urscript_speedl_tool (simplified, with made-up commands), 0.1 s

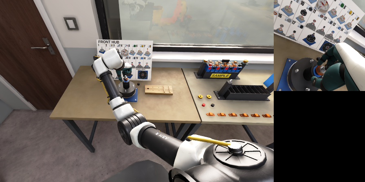R -86 482 570, 0 100 0, 31 0 95, 17, tips 15 24 124, 15 70 125, 6 43 74, -10 41 66, -21 39 60. Base. Head -27 46. Camera 653, 0 73 68, 100 0 0

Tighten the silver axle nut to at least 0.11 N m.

speedl(in_tool([-0.018, 0.000, 0.001, 0.00, 0.00, 0.00]), a=5)
rq_move(208)
set_thumb([0.000, 0.000, 0.000])
set_index([0.000, 0.000, 0.000])
set_middle([0.000, 0.000, 0.000])
set_ring([0.000, 0.000, 0.000])
set_little([0.000, 0.000, 0.000])
set_base([0.000, 0.000, 0.00])
set_head([0.00, 0.00])
